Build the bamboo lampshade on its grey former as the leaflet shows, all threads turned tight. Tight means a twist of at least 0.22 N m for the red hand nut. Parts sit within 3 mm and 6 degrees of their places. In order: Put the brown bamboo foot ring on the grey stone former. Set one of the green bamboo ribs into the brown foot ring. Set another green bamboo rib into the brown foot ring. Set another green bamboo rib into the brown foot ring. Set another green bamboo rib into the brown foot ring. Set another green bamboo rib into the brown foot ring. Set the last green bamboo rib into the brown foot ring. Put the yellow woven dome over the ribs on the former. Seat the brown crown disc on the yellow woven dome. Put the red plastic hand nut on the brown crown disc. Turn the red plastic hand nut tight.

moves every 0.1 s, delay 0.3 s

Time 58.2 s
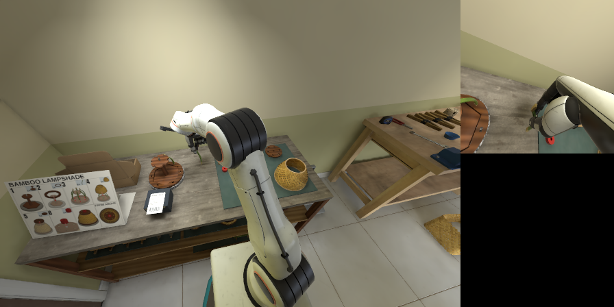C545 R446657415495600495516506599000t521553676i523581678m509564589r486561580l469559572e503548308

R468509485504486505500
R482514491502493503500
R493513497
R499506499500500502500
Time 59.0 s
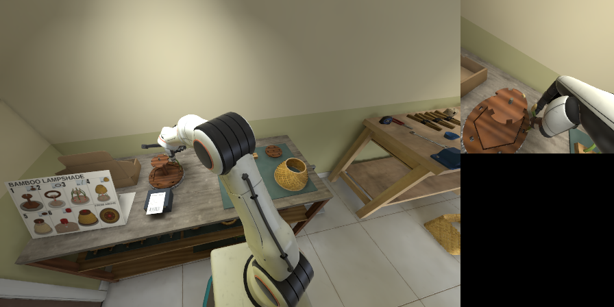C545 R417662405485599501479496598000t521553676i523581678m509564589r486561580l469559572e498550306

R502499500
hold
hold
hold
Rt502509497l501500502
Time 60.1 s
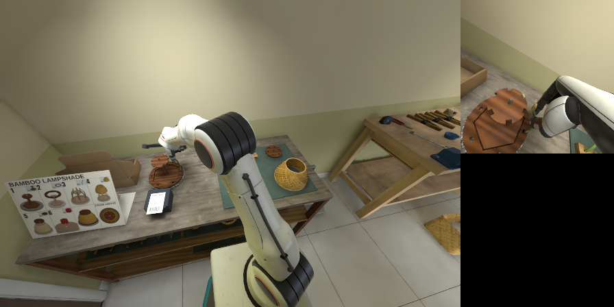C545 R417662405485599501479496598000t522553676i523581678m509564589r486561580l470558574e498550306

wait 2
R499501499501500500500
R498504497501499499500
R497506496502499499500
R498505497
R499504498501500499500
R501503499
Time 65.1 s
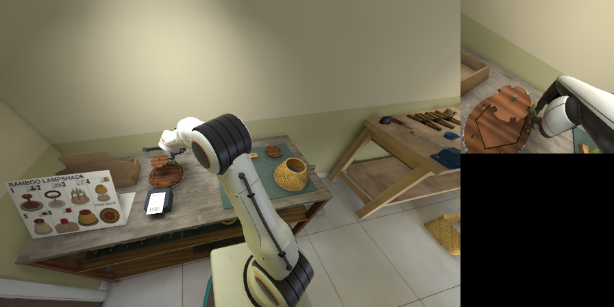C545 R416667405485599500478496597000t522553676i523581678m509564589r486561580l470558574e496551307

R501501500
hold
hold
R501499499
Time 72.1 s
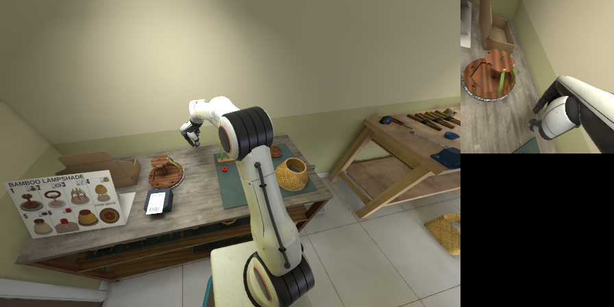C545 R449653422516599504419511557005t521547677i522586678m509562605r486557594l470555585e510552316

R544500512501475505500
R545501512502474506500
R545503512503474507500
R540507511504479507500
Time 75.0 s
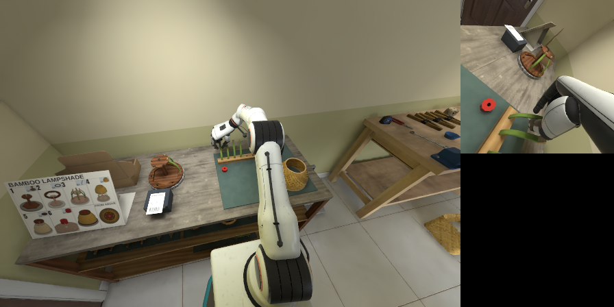C545 R484672438492598518402496479005t521547677i522586678m509562605r486557594l470555585e527575341

Rt500505500i500495500
Rt500505500
Rt500505500i501495500
Rt500502499i500497499
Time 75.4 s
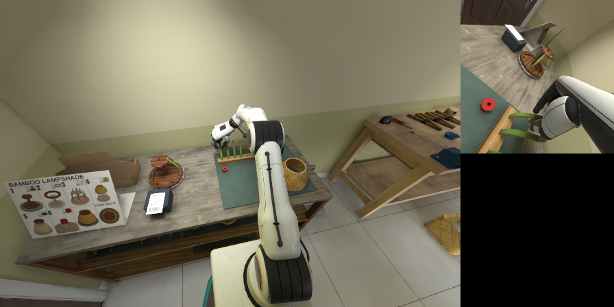C545 R484672438492598519402496479003t521549677i522584678m509562605r486557594l470555585e527575341

Rt500505498i501494498m500500498r500500498l500501498
Rt501509497i502491497m500499495r500500496l501500496
Rt501510497r500500496l501501496
R500498499t501511497i501491497m500500495r500500496l501501496
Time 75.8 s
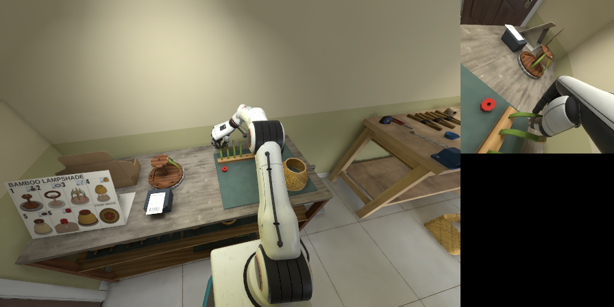C545 R484672438492598519402496479000t521551677i522581678m509562605r486557594l470555585e527575341

R500493499m500500495r500500496l501501496
R500486500r500500496
R501481500t501510497m500500496r500501496l500501497
R498480498500499500500m500500496r499501496l500501497
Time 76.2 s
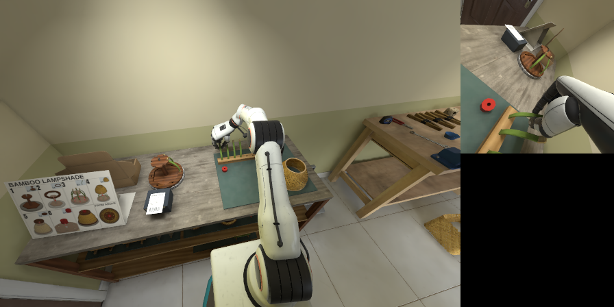C545 R484672438492598519402496479000t522552676i523581678m509562599r486557589l470557580e527575341

R485481491500497500500
R471484482500494500500m500500496r499501496l500501497
R459488473501491501500
R452491467501489501500m500501496r500502498l500501498
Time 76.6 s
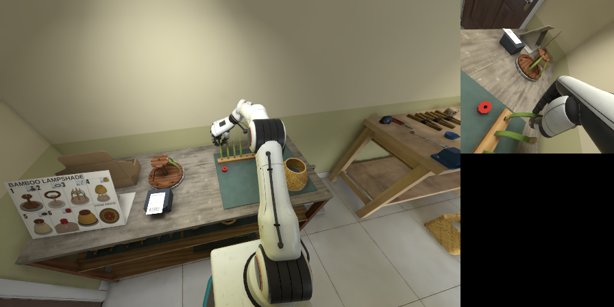C545 R482664437492598519403496478000t522552677i523580678m509562594r486558584l470558575e527572340

R450493464501489501500
R451493464500489501500m500501498r500502499
R451494463501489502500
R451494462501489502500
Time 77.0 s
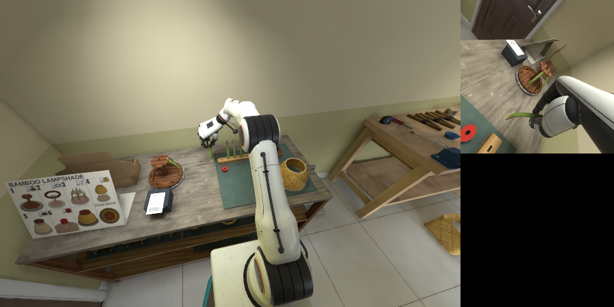C545 R463660425488597519407496464000t522552676i523581678m509563590r486559581l469559573e520566335

R451493462502489502500
R451492463503490503500
R451493462503490503500
R453494461503490503500
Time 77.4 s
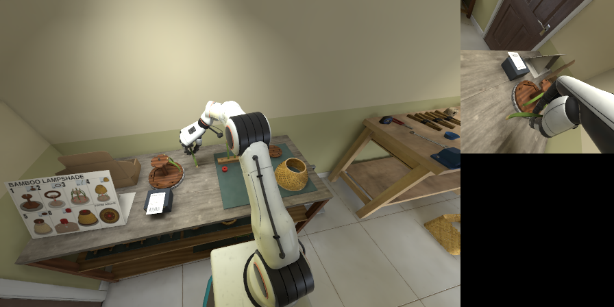C545 R441658409484597519414496449000t522552676i523581678m509564589r486560580l469559573e512561328

R458496464503491503500
R464500469502492502500
R476507482501495502500
R488513495
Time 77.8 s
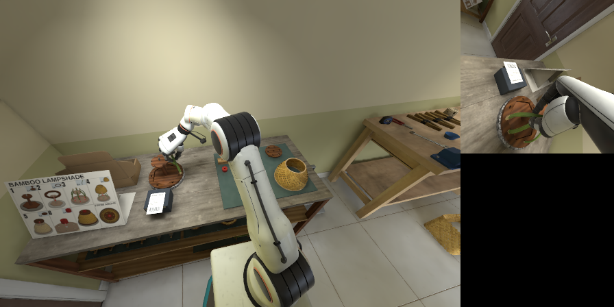C545 R419655393478595522423497436000t522552676i523581678m509564589r486560580l469559573e504558321

R497510500
hold
hold
hold
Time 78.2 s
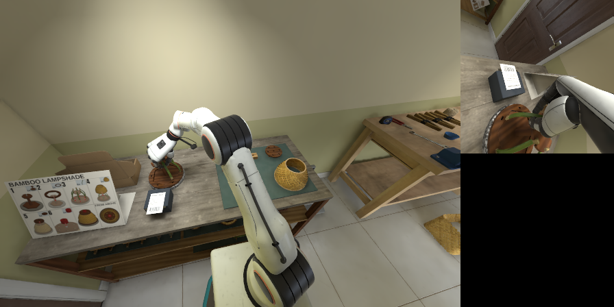C545 R410659387476595522427497432000t522552676i523581678m509564589r486560580l469559573e499559319

hold
hold
hold
R502499500
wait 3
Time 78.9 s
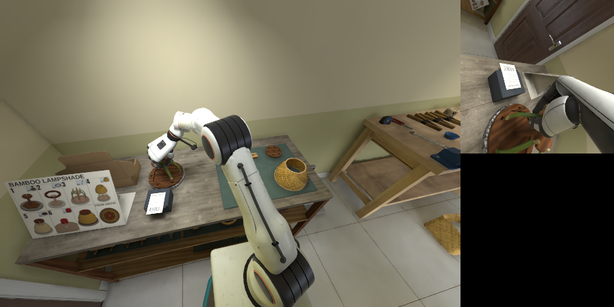C545 R410659387475594522427496432000t522552676i523581678m509564589r486560580l469559573e498559319

Rr499501499l501500502
hold
hold
Rl501499501
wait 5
R502503499
R502507499499502500500
R503510499498503500500
R503509499498502501500
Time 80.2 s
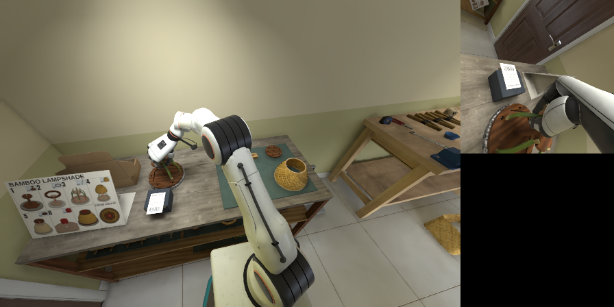C545 R410659387475594522427496432000t522552676i523581678m509564589r485561580l469558574e498559319

R502507499
R500504499
R499502499
R499502500
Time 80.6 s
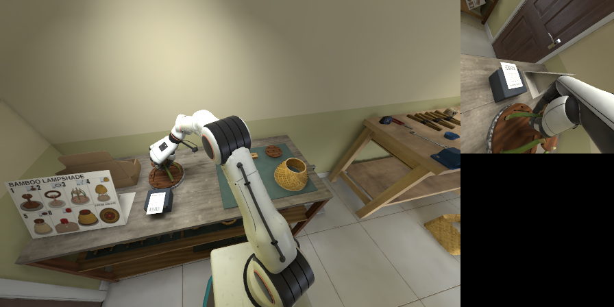C545 R410664387475595520425494434000t522552676i523581678m509564589r485561580l469558574e498561321

R499502500
R499502499
R500502499
R502502499
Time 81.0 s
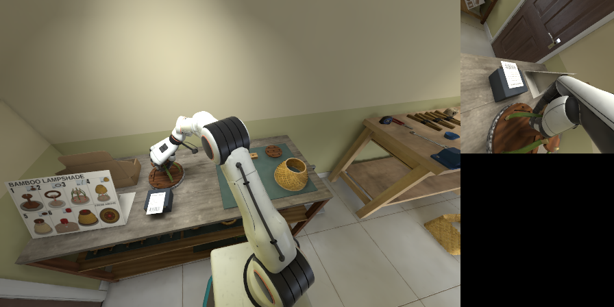C545 R410666387475595520425494434000t522552676i523581678m509564589r485561580l469558574e498561321

hold
hold
hold
hold
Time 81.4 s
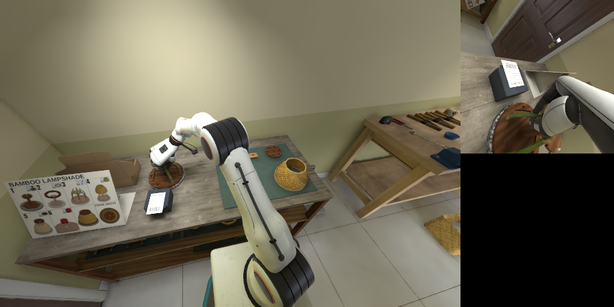C545 R409667387475595520425494434000t521552676i523581678m509564589r485561580l469558574e497562322

R501500499
R501501499
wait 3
R501496499
R502492499
R502490499
R502489499
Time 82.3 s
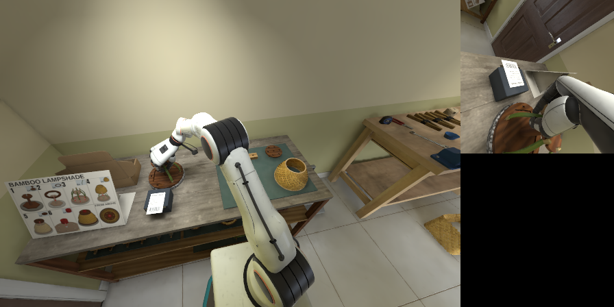C545 R409667387475595520425494434000t521552676i523581678m509564589r485561580l469558574e497562322

R502486499
R502483498
R502488498
R501496498
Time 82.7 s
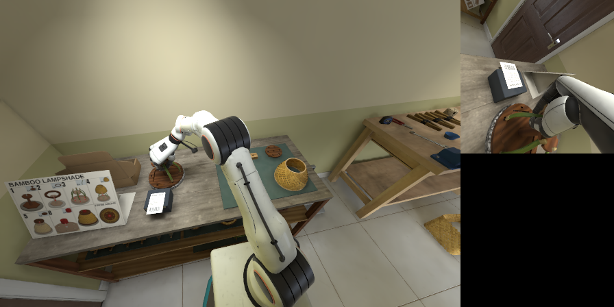C545 R410663387475595520425494434000t521552676i523581678m509564589r485561580l469558574e498561321

hold
hold
hold
hold
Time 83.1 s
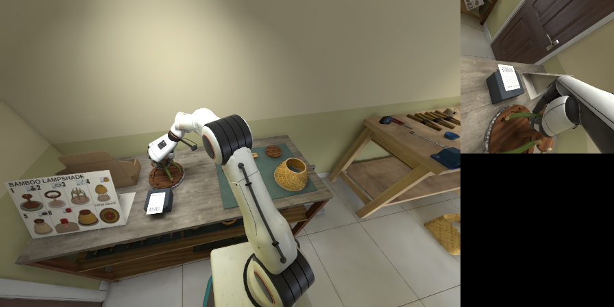C545 R410660386475595520425494434000t521552676i523581678m509564589r485561580l469558574e499559319

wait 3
R502503500
R503507501499501500500
R503510501
R502509500
R501506500
R501504500
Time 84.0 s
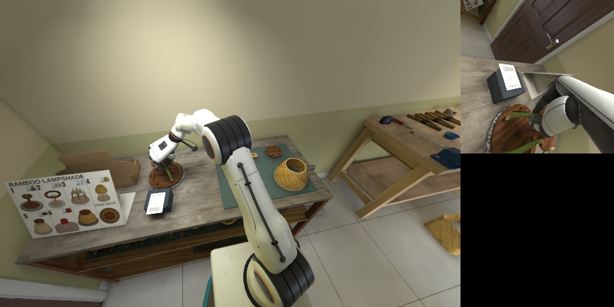C545 R410662387475595519424493435000t521552676i523581678m509564589r485561580l469558574e499560320

R500503499
R499502499
R499502499
R499503499
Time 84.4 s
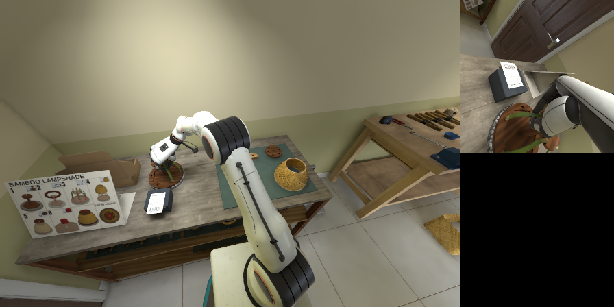C545 R410665387475595519424493435000t521552676i523581678m509564589r485561580l469558574e498561321

R500502499
R501501499
hold
hold
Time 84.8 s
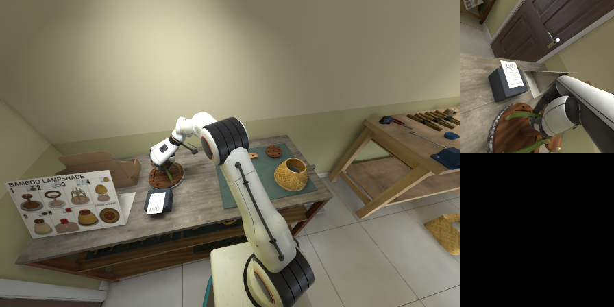C545 R409667387475595519424493435000t521552676i523581678m509564589r485561580l469558574e497562322

R502496500
R502492500
R501490499
R501490499
R502487498499500500500
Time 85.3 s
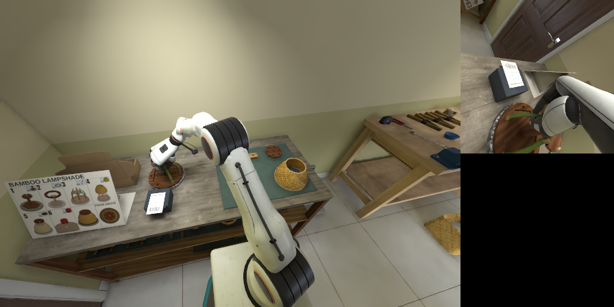C545 R410666387475595519424493435000t521552676i523581678m509564589r485561580l469558574e497562322

R503484498
R502488498
R501495499
R501499499
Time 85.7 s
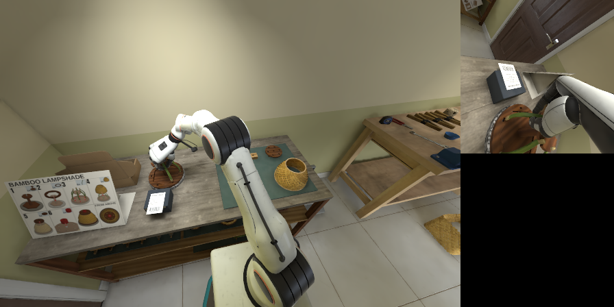C545 R410661387475595519424493435000t521552676i523581678m509564589r485561580l469558574e498560321

hold
hold
hold
hold
hold
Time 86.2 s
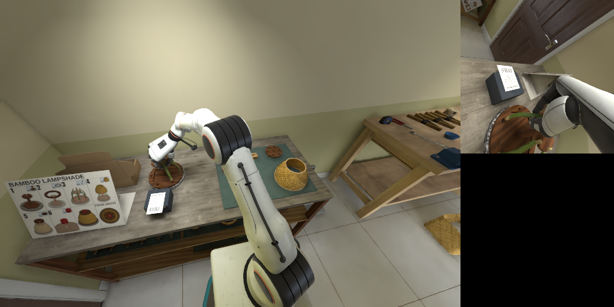C545 R410660386475595518424493435000t521552676i523581678m509564589r485561580l469558574e499559320

hold
R502503500
R503508500
R503510500501501501500
R502509501
R502506500
R501504500
R500502499
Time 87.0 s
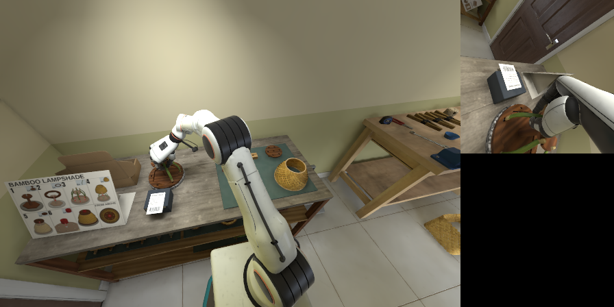C545 R410663387475595519424493436000t521552676i523581678m509564589r485561580l469558574e499560321

R499502499
R499503499
R499503499
R500502499
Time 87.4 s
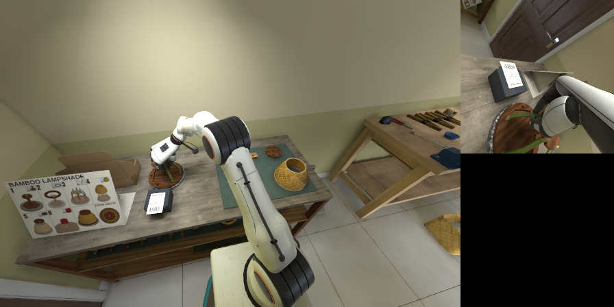C545 R410665387475595519424493436000t521552676i523581678m509564589r485561580l469558574e498561321

R501501499
R502501499
hold
hold
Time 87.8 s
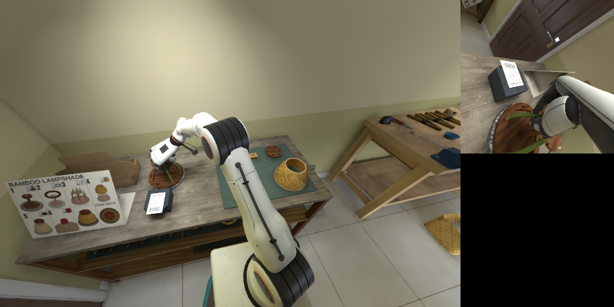C545 R409667387475595519424493436000t521552676i523581678m509564589r485561580l469558574e498562322

R501501499
R501502499500500499500
hold
hold
hold
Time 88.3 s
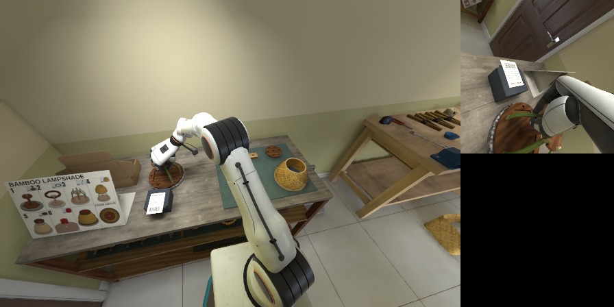C545 R409667387475595520424493436000t521552676i523581678m509564589r485561580l469558574e497562322

R502497499
R502492499
R501490499
R500489498
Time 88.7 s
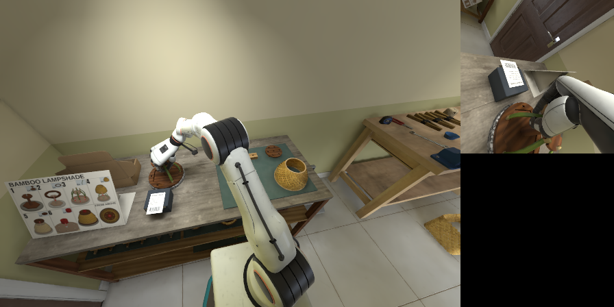C545 R409667387475595520424493436000t521553676i523581678m509564589r485561580l469558574e497562322

R501486497500500501500
R502483497
R503488498
R502496499
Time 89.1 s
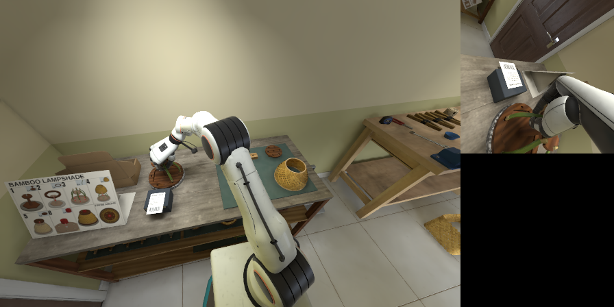C545 R409664387475595520424493435000t521552676i523581678m509564589r485561580l469558574e498561321

hold
hold
hold
hold
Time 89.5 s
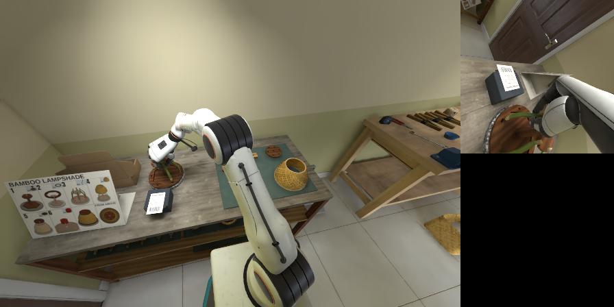C545 R410660386475595520424493436000t521552676i523581678m509564589r485561580l469558574e499559319

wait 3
R501503499
R502507500
R502509500
R502508500500501499500
R502507499
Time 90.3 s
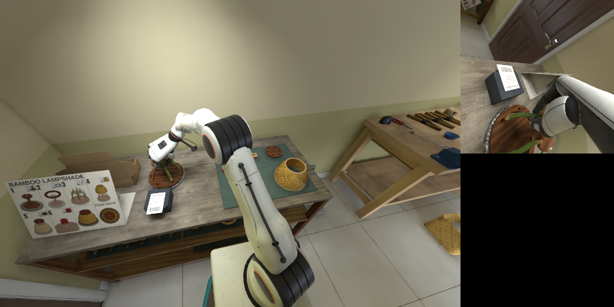C545 R410660386475595520424493436000t521552676i523581678m509564589r485561580l469558574e499559320

R500504499500500500500
R499502499
R499502500
R499503500
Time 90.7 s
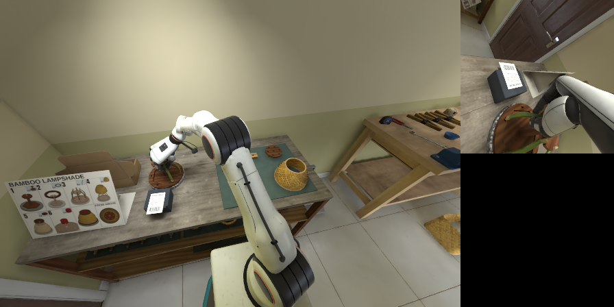C545 R410665387476595519423494436000t521552676i523581678m509564589r485561580l469558574e498560321

R499502499
R500502499
R502502499
hold
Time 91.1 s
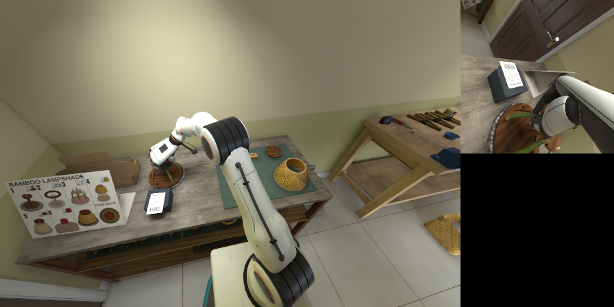C545 R409666387476595519424493436000t521552676i523581678m509564589r485561580l469558574e497562322

hold
R501501499
R501502499
hold
